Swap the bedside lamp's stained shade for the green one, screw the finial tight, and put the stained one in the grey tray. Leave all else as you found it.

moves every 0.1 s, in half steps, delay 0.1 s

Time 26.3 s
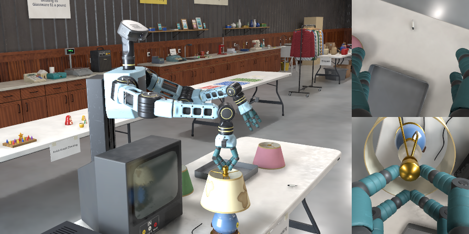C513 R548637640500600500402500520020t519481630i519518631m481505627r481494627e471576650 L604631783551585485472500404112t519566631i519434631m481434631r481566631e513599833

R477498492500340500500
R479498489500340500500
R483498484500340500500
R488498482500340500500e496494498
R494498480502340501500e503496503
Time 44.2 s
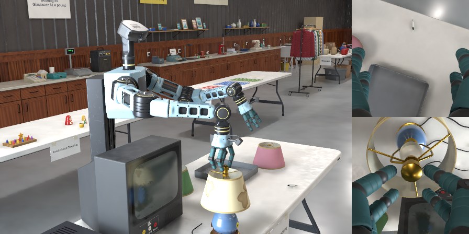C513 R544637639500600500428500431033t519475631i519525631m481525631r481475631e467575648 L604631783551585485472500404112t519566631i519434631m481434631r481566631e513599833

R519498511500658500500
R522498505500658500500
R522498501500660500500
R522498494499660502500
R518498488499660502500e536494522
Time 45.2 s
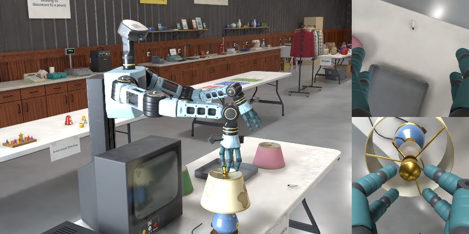C513 R552637636500600501490499599033t519475631i519525631m481525631r481475631e477576654 L604631783551585485472500404112t519566631i519434631m481434631r481566631e513599833

R489498480499660502500
R484498482499660502500
R480498485500652500500t500505500i500495500m500495500r500505500
R482498490500610500500m500491500r500509500
Rm500496500r500504500
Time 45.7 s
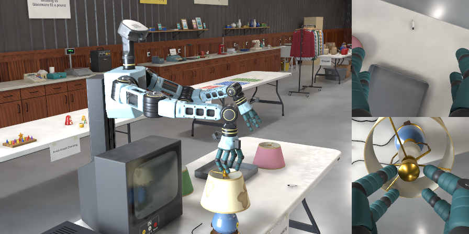C513 R550637631500600501584500555029t519477631i519523631m481523631r481477631e476576654 L604631783551585485472500404112t519566631i519434631m481434631r481566631e513599833

R493498501500524500500t500499500i500495500m500496500r500504500
Rt500499500i500496500m500497500r500503500
Rt500501500i500500501m500499500r500501500
Rt500507498i500492497m500492497r500507497
Rt500513496i500483493m500484494r500515494
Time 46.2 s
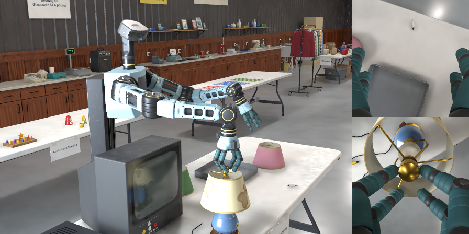C513 R549637631500600501592500539025t519478631i519519631m481517631r481483631e475576653 L604631783551585485472500404112t519566631i519434631m481434631r481566631e513598833

Rt500517494i500476489m500479490r500521490
R498496504t500515494m500484492r500516492
Rt500516494i500476489m500489495r500512495
R498496504
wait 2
R505496509500450500500
R511496514500402500500
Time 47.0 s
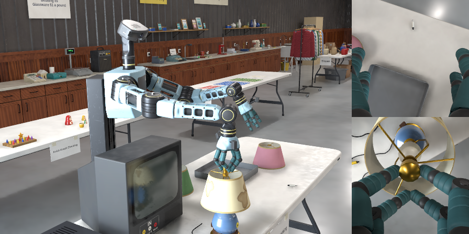C513 R549637631500600501592500540020t519481630i519518631m481506627r481494627e475576653 L604631783551585485472500404112t519566631i519434631m481434631r481566631e513598833

R513496519500362500500
R511496525501348498500
R508496527501342498500
R502496529501340498500
R496496529499340497500
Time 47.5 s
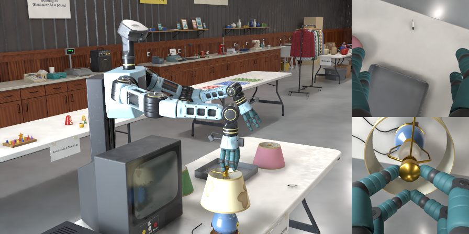C513 R551637634500600501531499595020t519481630i519518631m481506627r481495627e477576654 L604631783551585485472500404112t519566631i519434631m481434631r481566631e513598833

R492496527498340499500
R487496525500342500500
R481496522500340500500
R479496519500340500500e480490487
R477496514500340500500
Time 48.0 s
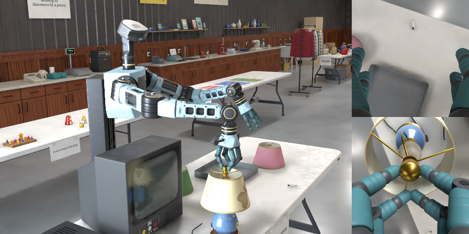C513 R550637639500600500428500569020t519481630i519518631m481506627r481495627e475577653 L604631783551585485472500404112t519566631i519434631m481434631r481566631e513598833

R474496508500342500500
R472496503502342501500
R475496498500340500500
R477496492501340498500
R480496487501340498500
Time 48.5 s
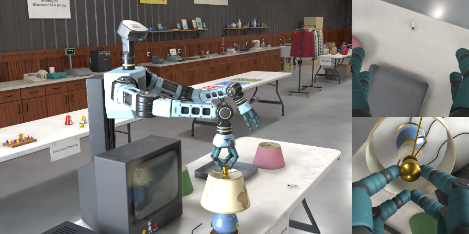C513 R545637639500600500406500466020t519482630i519518631m481506627r481495627e469575649 L604631783551585485472500404112t519566631i519434631m481434631r481566631e513599833

R483496484500340500500
R488496482500340500500
R494496480500340500500
R499494478500340500500
R503494479500340500500
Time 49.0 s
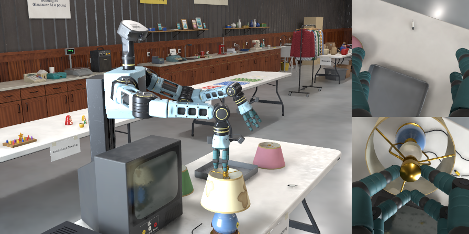C513 R542637636500600500490500401020t519482630i519518631m481506627r481495627e467575648 L604631783551585485472500404112t519566631i519434631m481434631r481566631e513599833

R508492482501340498500
R512492483501348498500
R509492489500390500500
R504494495500438500500
hold
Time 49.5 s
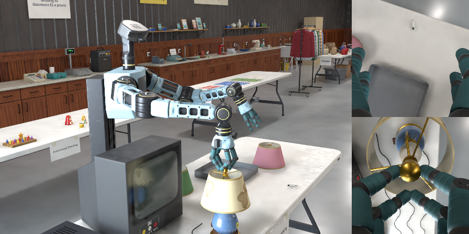C513 R544636632500600501577501436020t519482630i519518631m481506627r481495627e470575649 L604631783551585485472500404112t519566631i519434631m481434631r481566631e513599833

hold
R497498503
hold
Lt500502499i500498499m500498499r500502499
Lt500509496i500491496m500491496r500509496
Lt500519489i500481489m500481489r500519489
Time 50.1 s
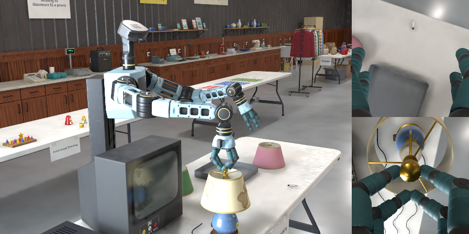C513 R545636631500600501587501451020t519482630i519518631m481506627r481495627e470575650 L604631783551585485472500404112t519566631i519434631m481434631r481566631e513599833

Lt500524484i500476484m500476484r500524484
Lt500520486i500479485m500479485r500521485
hold
hold
hold
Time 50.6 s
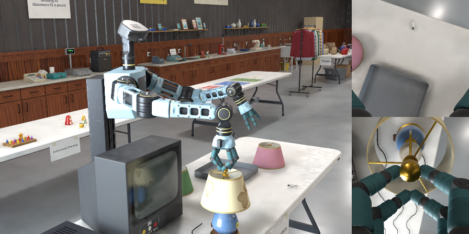C513 R545636631500600501587501451020t519482630i519518631m481506627r481495627e470576650 L604631783551585485472500404112t519594614i519408615m481408615r481592615e513599833

hold
R499468502
R502438501499502497500
R505412498493510486500e481468489
R508404497487522470500
R509404495482532457500
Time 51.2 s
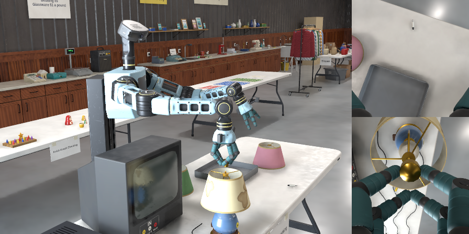C513 R545628631502600500586498449020t519482630i519518631m481506627r481495627e469573649 L604631783551585485472500404112t519595613i519406613m481406613r481594613e513599833

R510408493479540449500
R514412493480542445500
R517418492479540447500
R516432494483534455500
R513446495487526466500
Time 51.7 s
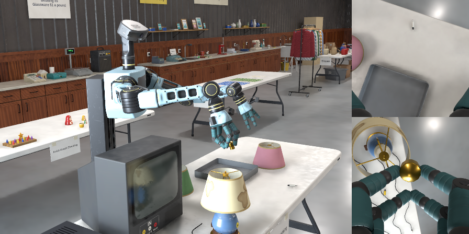C513 R549610628531593481564465432020t519482630i519518631m481506627r481495627e455569644 L604631783551585485472500404112t519595613i519406613m481406613r481594613e513599833

R507466499
R502482501496506489500
hold
hold
hold
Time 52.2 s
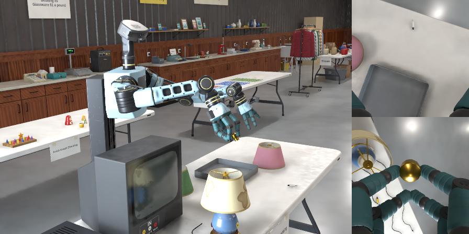C513 R551604627542586472550452428020t519482630i519518631m481506627r481495627e452569643 L604631783551585485472500404112t519595613i519406613m481406613r481594613e513599833

hold
B500499494
B499496484
B499494472
B499492461
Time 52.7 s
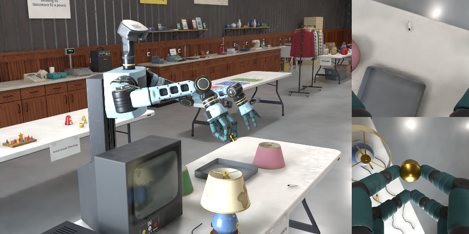C513 R548603625542586470549451427020t519482630i519518631m481506627r481495627e449569641 L604631779550585484470500405112t519595613i519406613m481406613r481594613e514599831

B498489450
B497487441
B497486434
B497485428
B497483424
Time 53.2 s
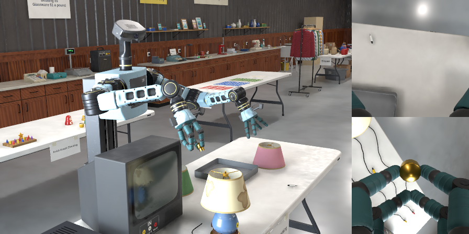C513 R516604598536586463534451419020t519482630i519518631m481506627r481495627e421569634 L600631739547585475452500412112t519595613i519406613m481406613r481594613e522599807

B497483422
B497483421
B496483422
B496484425
B497485431
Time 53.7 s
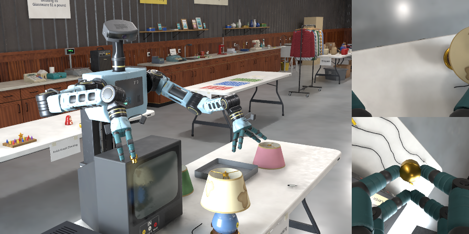C513 R453604569522586454507452413020t519482630i519518631m481506627r481495627e379569633 L577631676536585462427500431112t519595613i519406613m481406613r481594613e525599770

B498487437
B498488445
B498490455
B499493466
B499495477
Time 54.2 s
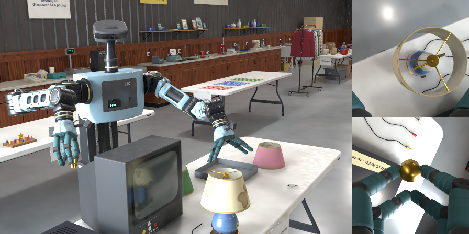C513 R409604562513586450489451413020t519482630i519518631m481506627r481495627e348569640 L553631641528585455415500448112t519595613i519406613m481406613r481594613e520599742

B499497488
hold
hold
hold
hold
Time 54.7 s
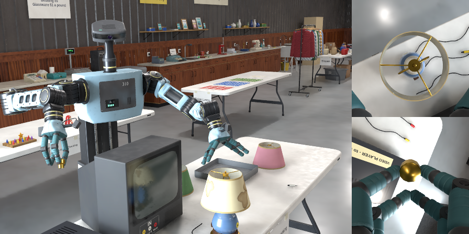C513 R402603562511586450486451414020t519482630i519518631m481506627r481495627e341569642 L548631637526585454413500450112t519595613i519406613m481406613r481594613e518599736

hold
hold
hold
hold
L497524503
